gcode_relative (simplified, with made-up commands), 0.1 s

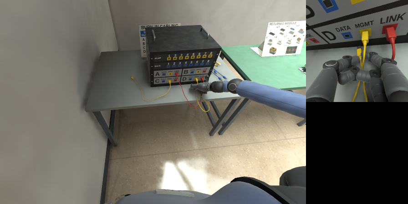R 881 -451 816, 72 26 -65, 5 -94 -32, 0, tips 0 -4 171, 15 20 177, -15 -25 119. Base. Head -7 49. Camera 131 -18 1564, 64 -8 -76, -13 -99 0

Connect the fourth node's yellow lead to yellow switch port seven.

M100 (thumb) 0.0 -15.0 9.2
M100 (index) 0.0 9.3 4.4
